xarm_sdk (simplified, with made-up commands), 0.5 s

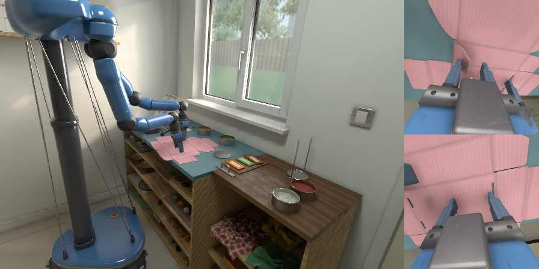R 506 -75 837, 21 0 -98, -2 -100 0, 74. L 582 34 870, 0 -7 -100, -1 -100 7, 45. Base. Camera -40 -1307 1416, 48 81 -33, 87 -49 5
right.set_servo_cartesian([505.6, -74.6, 837.3, 180.0, -12.3, -1.0])
right.set_gripper_position(669)
left.set_servo_cartesian([582.0, 34.1, 870.0, 175.7, -0.1, -0.6])
left.set_gripper_position(410)
base.move(0.0, 0.0, 0.0)

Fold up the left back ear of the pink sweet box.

right.set_servo_cartesian([504.8, -74.8, 827.1, 180.0, -12.0, -0.7])
left.set_servo_cartesian([583.8, 17.8, 837.7, 175.3, -0.1, -0.6])
left.set_gripper_position(328)
base.move(0.0, 0.3, 0.0)
